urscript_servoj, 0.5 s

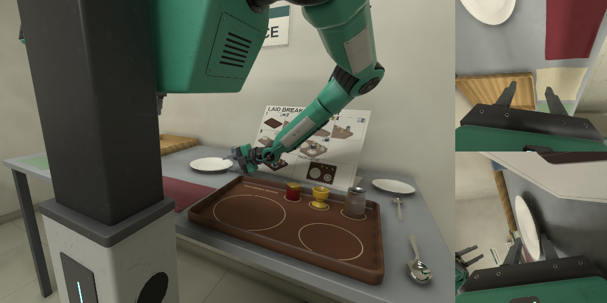R joints 70 10 -130 78 -124 -24 -77, 497 137 33, 1 93 -38, 0 -38 -93, 40. L joints 69 87 -86 136 -115 88 -54, 370 434 242, 6 25 -97, -96 26 0, 62. Torso joints 789. Base. Camera -328 -342 335, 84 49 -25, 50 -86 0
servoj([1.2163, 0.1815, -2.2740, 1.3565, -2.1720, -0.4242, -1.3380]) # right
rq_move(162) # right
servoj([1.2101, 1.5245, -1.4973, 2.3822, -2.0022, 1.5385, -0.9367]) # left
rq_move(110) # left
set_torso([0.789])
set_base([0.000, 0.000, 0.0000])

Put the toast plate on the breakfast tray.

servoj([1.2118, 0.1642, -2.2702, 1.3430, -2.1687, -0.4186, -1.3342]) # right
rq_move(175) # right
servoj([1.2105, 1.5250, -1.4971, 2.3818, -2.0016, 1.5383, -0.9377]) # left
